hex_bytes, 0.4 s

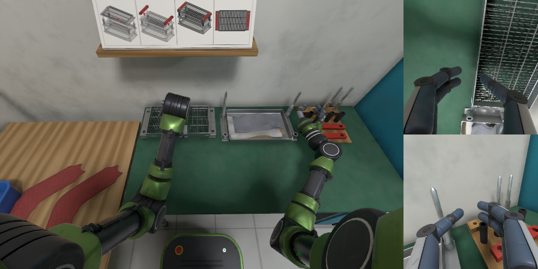R 492 590 558, 39 1 92, 92 0 -39, 25, tips 0 -22 146, 12 20 147, -12 20 147. L -79 637 468, 0 100 0, 0 0 100, 33, tips 0 26 146, 12 -24 146, -12 -25 147. Base. Head 0 55. Camera 1518, 0 82 57, 100 0 0

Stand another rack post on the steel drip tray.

7D6AEBA9E70D8097F8CCF8008008008008008008008008007FC803802800800800BBD800800800800800800800800800800800800800800
